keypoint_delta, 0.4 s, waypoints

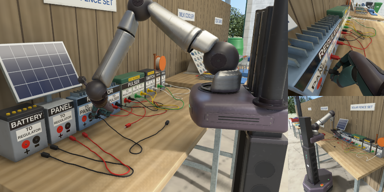R -222 369 964, -47 83 30, 54 0 84, 3, tips 16 34 124, 16 58 125, 7 45 62, -10 43 56, -22 42 51. Base. Camera 425, 0 27 96, 100 0 0

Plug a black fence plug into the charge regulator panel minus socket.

R497500502502500503497500496t501509497i501491497m500500500r500499501l500500500 B500500500
